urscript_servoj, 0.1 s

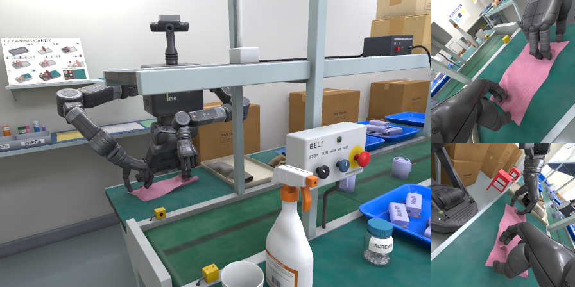R joints 79 65 -96 79 127 -66 -94, 440 -356 18, 0 0 -100, -6 100 0, 45, tips 15 17 124, 24 78 126, 6 77 125, -10 40 66, -22 39 60. L joints 71 -2 -94 90 29 -81 82, 428 -157 21, 0 0 -100, -96 27 0, 30, tips 15 -29 124, 24 -73 125, 6 -73 125, -10 -41 64, -21 -39 58. Torso joints 246. Base. Camera 1482 -620 461, -83 49 -27, 51 86 -5
servoj([1.3727, 1.1379, -1.6772, 1.3856, 2.2196, -1.1455, -1.6470]) # right
rq_move(136) # right
set_thumb([0.015, 0.017, 0.124]) # right
set_index([0.024, 0.078, 0.126]) # right
set_middle([0.006, 0.077, 0.125]) # right
set_ring([-0.010, 0.040, 0.066]) # right
set_little([-0.022, 0.039, 0.060]) # right
servoj([1.2306, -0.0391, -1.6354, 1.5764, 0.5049, -1.4160, 1.4302]) # left
rq_move(176) # left
set_thumb([0.015, -0.029, 0.124]) # left
set_index([0.024, -0.073, 0.125]) # left
set_middle([0.006, -0.073, 0.125]) # left
set_ring([-0.010, -0.041, 0.064]) # left
set_little([-0.021, -0.039, 0.058]) # left
set_torso([0.246])
set_base([0.000, 0.000, 0.0000])

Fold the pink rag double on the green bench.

servoj([1.3952, 1.1502, -1.6736, 1.4051, 2.2130, -1.1608, -1.6246]) # right
rq_move(135) # right
set_index([0.024, 0.077, 0.125]) # right
set_little([-0.021, 0.039, 0.060]) # right
servoj([1.2291, -0.0364, -1.5923, 1.5989, 0.5078, -1.4537, 1.4017]) # left
rq_move(146) # left
set_thumb([0.015, -0.018, 0.125]) # left
set_index([0.024, -0.076, 0.126]) # left
set_middle([0.006, -0.076, 0.125]) # left
set_ring([-0.010, -0.041, 0.066]) # left
set_little([-0.021, -0.039, 0.059]) # left
set_base([0.000, 0.000, 0.0001])
